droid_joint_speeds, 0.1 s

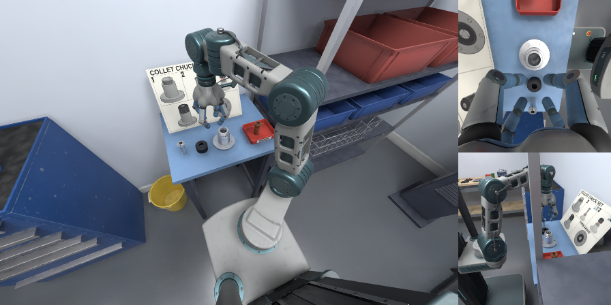R joints 55 -83 9 83 5 88 -111, 476 32 172, 0 0 -100, -71 70 0, 52, tips 0 -35 158, 35 0 157, 0 35 157, -35 0 157. Torso joints 490. Camera 8 137 602, 54 -21 -81, -36 -93 0

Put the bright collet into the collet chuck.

[-0.53, 0.01, 0.19, -0.23, 0.13, 0.05, 0.38, 0.68, 0.000, 0.000, 0.000, 0.000, 0.000, 0.000, 0.000, 0.000, 0.000, 0.000, 0.000, 0.000, 0.000]
